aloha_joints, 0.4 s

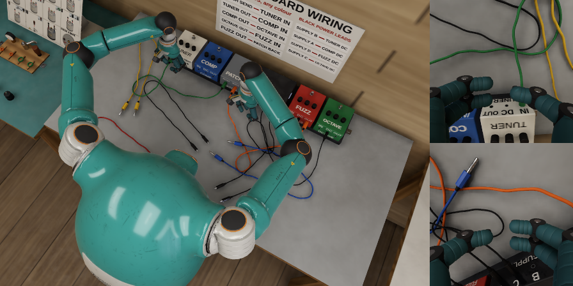R joints 84 30 -59 77 75 -103 4, 510 -65 898, -6 -10 -99, 55 83 -11, 19, tips 0 -19 129, 12 17 130, -12 17 130. L joints 76 62 -55 88 -96 96 124, 525 282 935, 0 1 -100, 12 99 1, 20, tips 0 19 130, 12 -18 131, -12 -18 131. Torso joints 468. Base. Camera -135 -241 2087, 37 17 -91, 49 -87 4
[1.335, 1.084, -0.954, 1.538, -1.675, 1.667, 2.170, 0.16, 0.000, 0.019, 0.130, 0.012, -0.018, 0.131, -0.012, -0.018, 0.131, 1.464, 0.522, -1.027, 1.344, 1.305, -1.797, 0.074, 0.15, 0.000, -0.019, 0.129, 0.012, 0.017, 0.130, -0.012, 0.017, 0.130, 0.468, 0.000, 0.000, 0.000]

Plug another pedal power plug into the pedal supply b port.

[1.337, 1.085, -0.953, 1.540, -1.675, 1.668, 2.171, 0.16, 0.000, 0.019, 0.130, 0.012, -0.018, 0.131, -0.012, -0.018, 0.131, 1.355, 0.491, -0.958, 1.675, 1.284, -1.835, 1.100, 0.15, 0.000, -0.019, 0.129, 0.012, 0.017, 0.130, -0.012, 0.017, 0.130, 0.468, 0.000, 0.000, 0.000]
